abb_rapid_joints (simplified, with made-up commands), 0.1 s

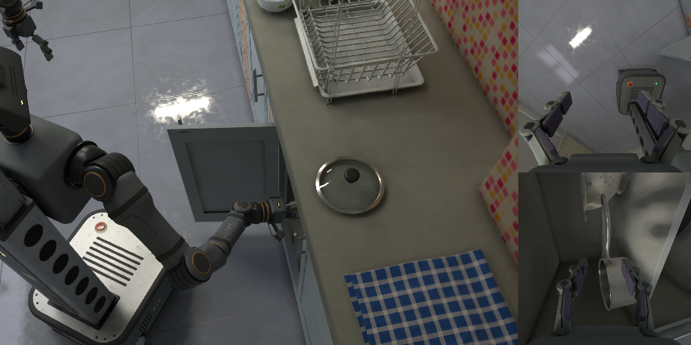R joints -33 52 96 -44 -55 27, 406 -624 114, 60 -76 -24, -14 20 -97, 59. L joints 0 137 117 133 -70 20, 402 336 411, 0 0 -100, 0 -100 0, 106. Torso joints 410. Camera -321 -836 1477, 48 26 -84, 43 -90 -3
T_ROB_R: MoveAbsJ [-33.0,52.3,95.7,-43.7,-54.7,27.2], v10, fine, tool0;
T_ROB_R: g_MoveTo 58.5;
T_ROB_L: MoveAbsJ [-0.4,136.8,117.4,133.2,-70.1,19.6], v10, fine, tool0;
T_ROB_L: g_MoveTo 106.0;
Set_torso [409.7];

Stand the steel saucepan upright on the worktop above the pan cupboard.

T_ROB_R: MoveAbsJ [-33.5,53.7,93.4,-45.9,-54.1,30.4], v150, fine, tool0;
